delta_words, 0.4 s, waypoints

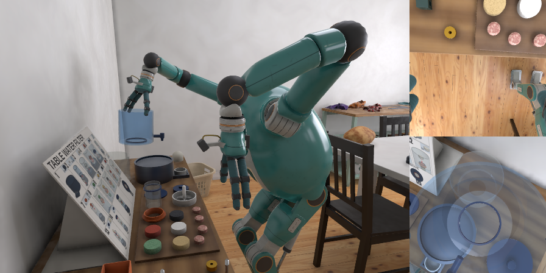R -301 150 1141, -30 91 -27, -69 -1 72, 126, tips 0 -81 142, 12 81 142, -12 81 142. L 61 272 597, 0 100 0, -20 0 98, 126, tips 0 75 145, 12 -74 147, -12 -74 147. Base. Camera 438, 0 23 97, 100 2 0

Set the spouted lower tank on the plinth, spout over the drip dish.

R right 79 down 30 near 43 tipnear 1t500518507i500487505m500486506 L right 0 B500500500
